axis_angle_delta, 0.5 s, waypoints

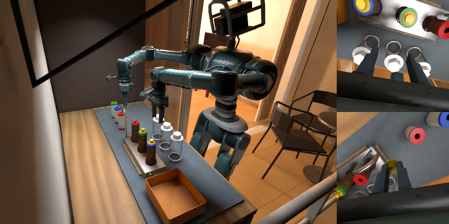R 514 -227 219, -1 1 -100, -33 -94 -1, 16. L 437 15 231, -1 1 -100, 3 -100 -1, 56. Base. Camera 824 744 671, -47 -77 -44, -87 49 7

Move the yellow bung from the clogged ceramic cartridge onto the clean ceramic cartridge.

right position: 0.6 -7.8 -3.8; rotation: -0.94 -0.15 -0.31 0.2; gripper: 0.0
left position: 5.7 -9.8 -1.4; rotation: -0.58 -0.81 -0.11 0.4
base: 0.0 0.0 0.0
